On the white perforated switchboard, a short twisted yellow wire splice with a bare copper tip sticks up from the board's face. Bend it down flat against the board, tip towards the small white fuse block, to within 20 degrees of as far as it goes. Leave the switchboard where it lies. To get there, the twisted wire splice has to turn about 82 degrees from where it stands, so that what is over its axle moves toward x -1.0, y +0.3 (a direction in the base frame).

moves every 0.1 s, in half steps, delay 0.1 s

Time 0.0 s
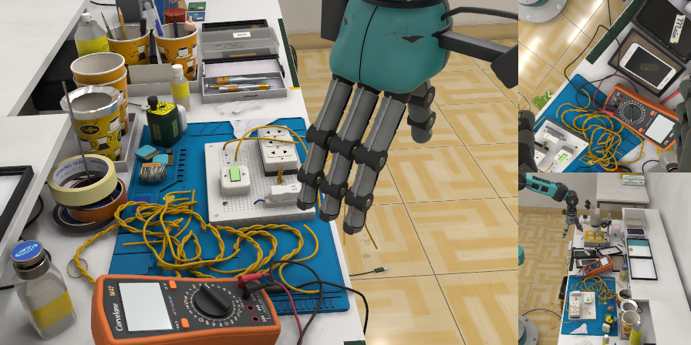C536 R524557333500600500433500425106t500436622i519562623m500562623r481562623

hold
R494504515499502502500
R484512540498504503500
R473520567494506505500
R465526583492506509500
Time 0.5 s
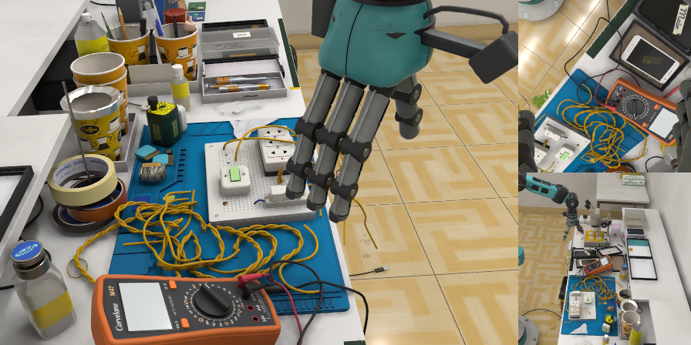C536 R521559338498600499432498427106t500436622i519562623m500562623r481562623

R461532595493508510500
R460534596493508510500
R460536596490508510500
R462538593490508510500
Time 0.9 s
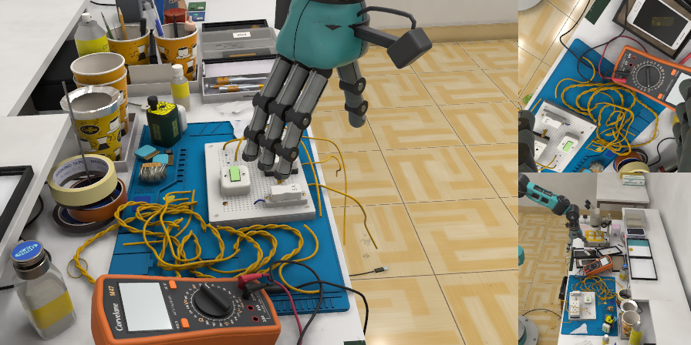C536 R513566358491599493428489431106t500436622i519562623m500562623r481562623

R464542594492508512500
R463546591493508510500
R465550590493508510500
R467552587493508510500
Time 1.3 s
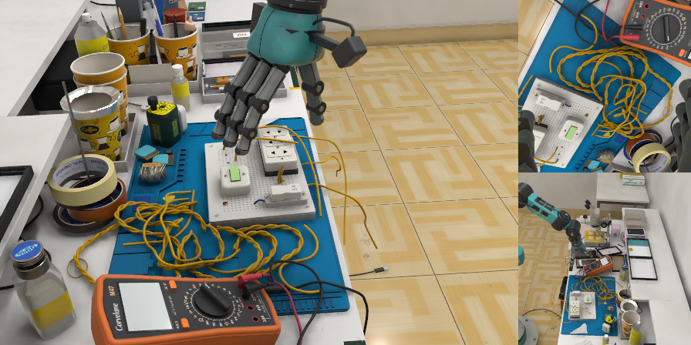C536 R505575378484598487425479437106t500436622i519562623m500562623r481562623

R467556587490508510500
R468560582490508510500
R470564579492508512500
R472570576493508510500
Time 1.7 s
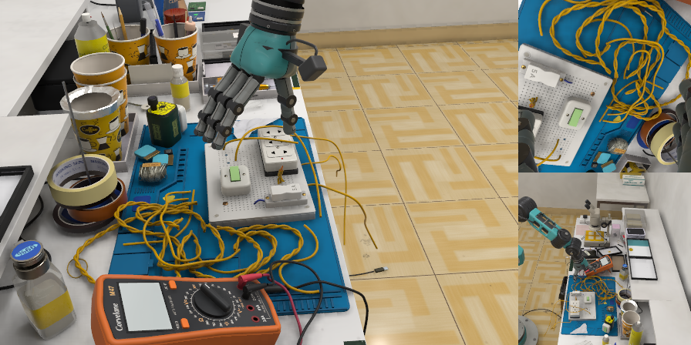C536 R498588396476595482424470443106t500436622i519562623m500562623r481562623

R478564563494508508500
R484550545494506508500
R490530525
R498514510499502502500
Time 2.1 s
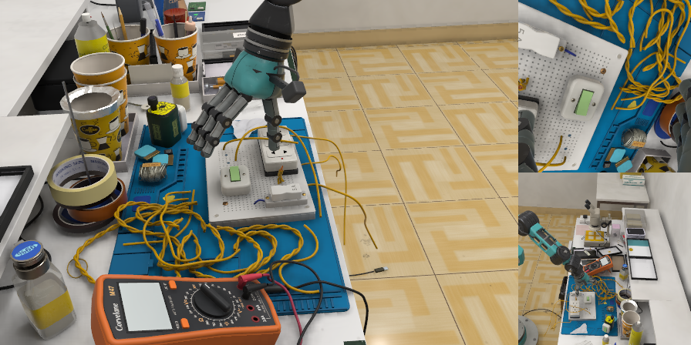C536 R493600409469593479423463448106t500436622i519562623m500562623r481562623

R499502502
hold
hold
R504508498
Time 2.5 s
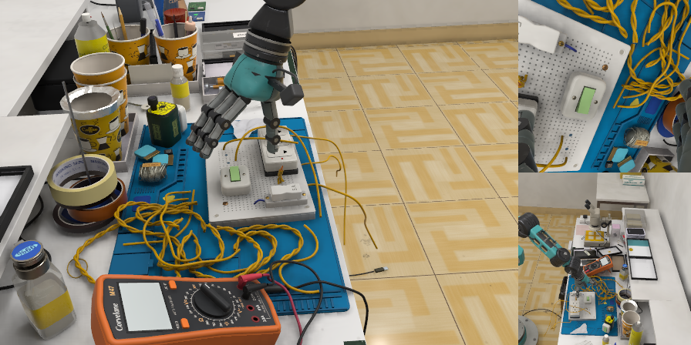C536 R493601409469593479423463449106t500436622i519562623m500562623r481562623

R507522493
R510532490
R508530488
R509522487
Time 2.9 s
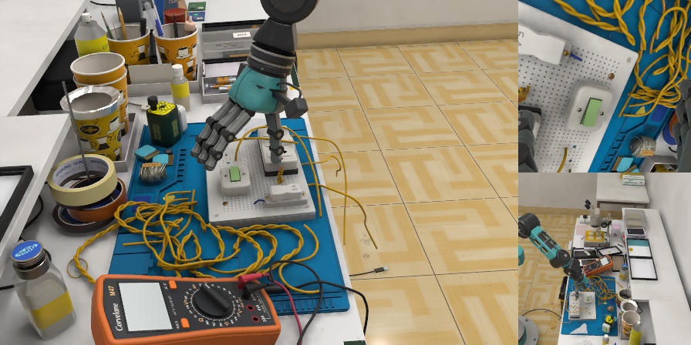C536 R495606408469593479423463449106t500436622i519562623m500562623r481562623

R510512485
R513508482
R513512482
R511512484
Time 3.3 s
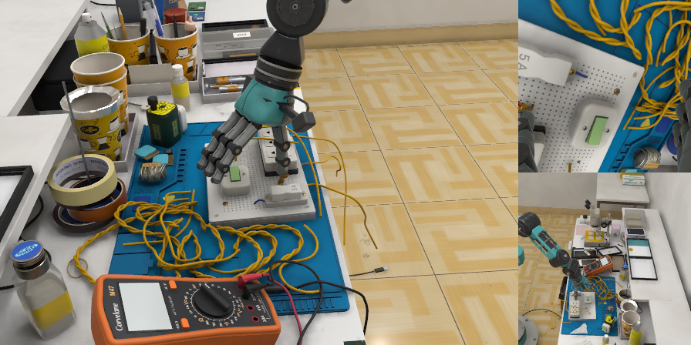C536 R497608404469593479423463448106t500436622i519562623m500562623r481562623

R508512488
R506510492
R503508495
R501506498
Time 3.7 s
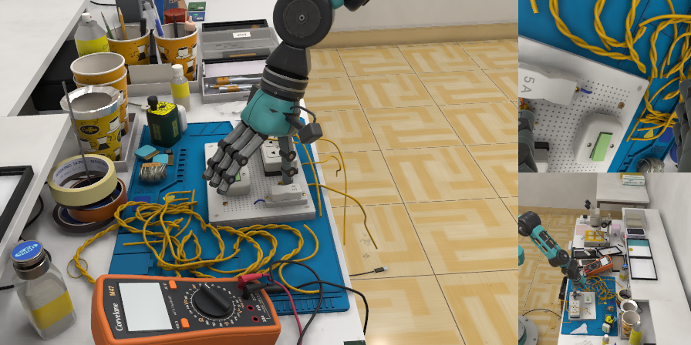C536 R498610402469593479423463448106t500436622i519562623m500562623r481562623

hold
Rt500499500
hold
hold
R500494500
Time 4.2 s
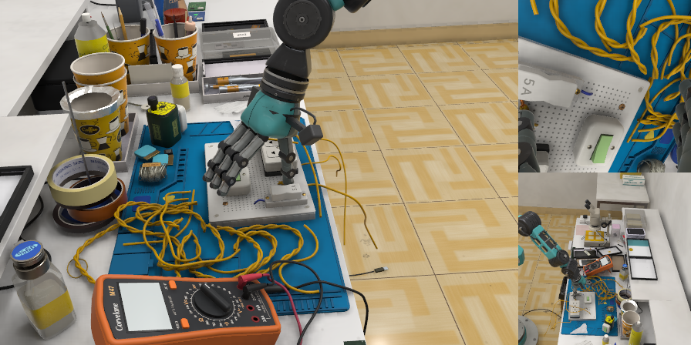C536 R498611402469593480423463448106t500436622i519562623m500562623r481562623

R499482502t500499499
R497462505
R494440508
R493428510t500500499
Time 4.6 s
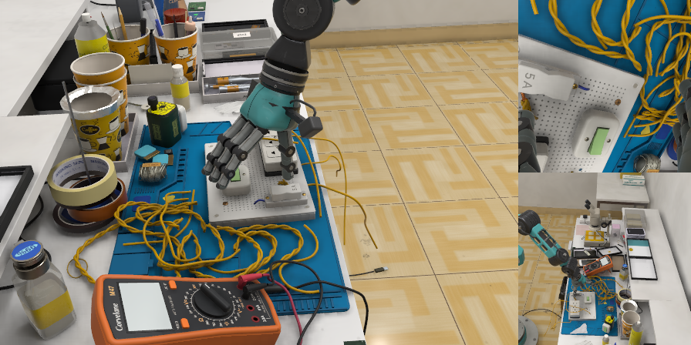C536 R498607402469593479423463449106t500436622i519562623m500562623r481562623

R492426512t500501500
R493438510
R497458508
R498476503
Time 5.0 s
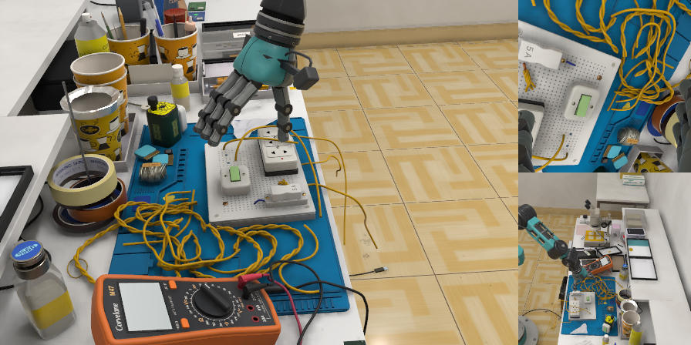C536 R497592404469593479423463449106t500436621i519562623m500562623r481562623

hold
hold
hold
R500500500
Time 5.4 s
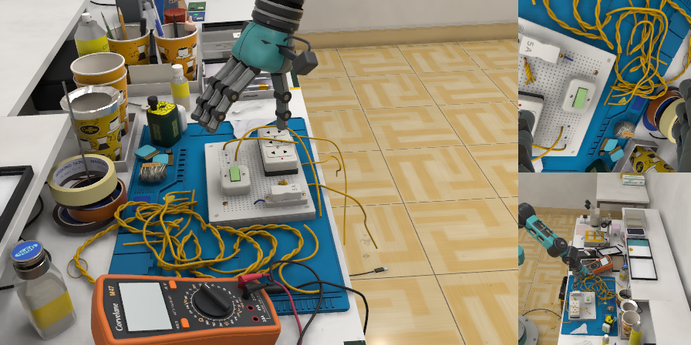C536 R496589405469593479423463449106t500436621i519562623m500562623r481562623

hold
hold
hold
hold
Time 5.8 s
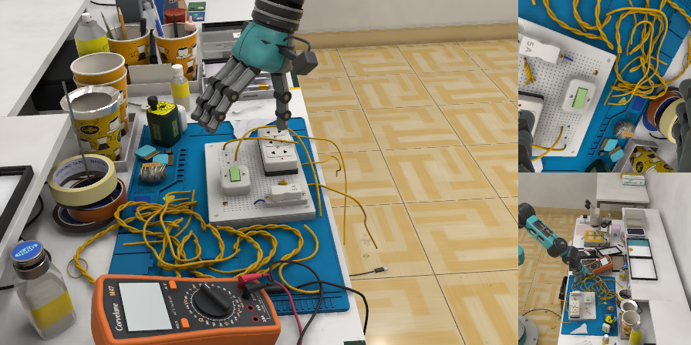C536 R496589405469593479423463449106t500436621i519562623m500562623r481562623

hold
hold
hold
hold
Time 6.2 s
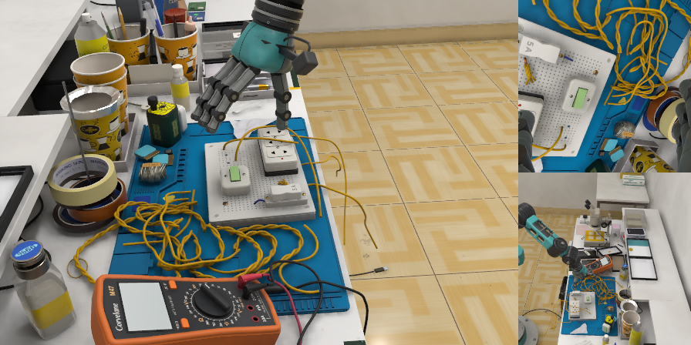C536 R496589405469593479423463449106t500436621i519562623m500562623r481562623

done
